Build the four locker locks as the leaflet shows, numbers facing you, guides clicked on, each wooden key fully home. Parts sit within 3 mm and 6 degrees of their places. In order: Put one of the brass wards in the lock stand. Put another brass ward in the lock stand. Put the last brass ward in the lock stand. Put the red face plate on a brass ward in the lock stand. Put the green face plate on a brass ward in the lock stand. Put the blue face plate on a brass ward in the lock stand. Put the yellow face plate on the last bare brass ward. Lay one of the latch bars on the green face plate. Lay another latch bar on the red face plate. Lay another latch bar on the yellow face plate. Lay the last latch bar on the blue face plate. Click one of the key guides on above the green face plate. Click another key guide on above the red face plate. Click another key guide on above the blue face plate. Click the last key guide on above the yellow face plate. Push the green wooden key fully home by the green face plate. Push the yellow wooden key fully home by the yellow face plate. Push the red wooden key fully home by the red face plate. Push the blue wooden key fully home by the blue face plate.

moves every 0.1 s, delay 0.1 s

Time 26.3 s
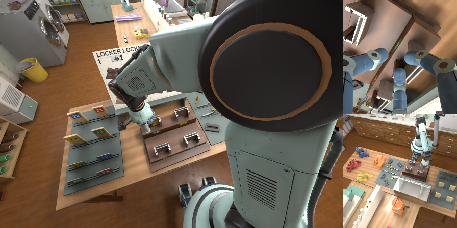C556 R470628321507600503464500593024t500473647i514508647m485509648e522516275

hold
R501500500
R511500502
R523501504
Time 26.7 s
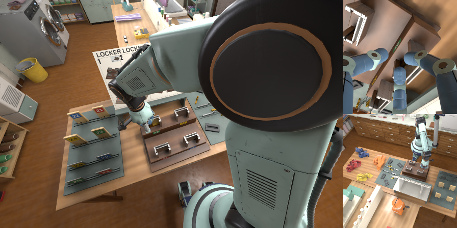C556 R470628321507600503464500593022t500473647i513508647m487508647e522516275

R536503507500499501500
R546504509499498501500
R550506510
R551508512500499501500
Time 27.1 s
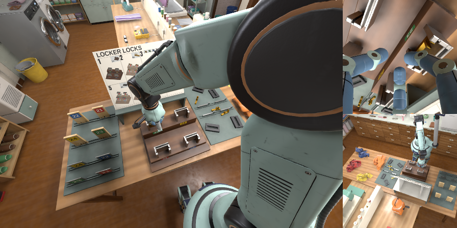C556 R485630324506600503462500593022t500473647i513508647m487508647e529513274

R549509513500498501500
R549510514
R549511516500499500500
R548512517500499500500
